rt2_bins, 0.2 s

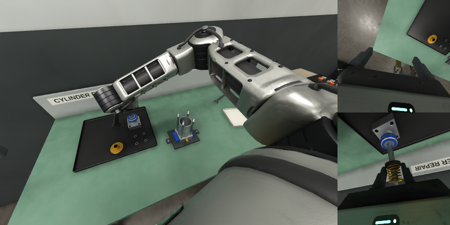R 532 -99 141, 65 -27 -71, 39 92 0, 39. L 395 257 253, 0 0 -100, 0 -100 0, 110. Base. Head -33 45. Camera 109 -44 478, 59 -39 -71, -54 -84 0

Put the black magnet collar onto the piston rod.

0 128 128 105 128 128 128 187 128 128 128 128 128 128 0 128 128 128 128 128
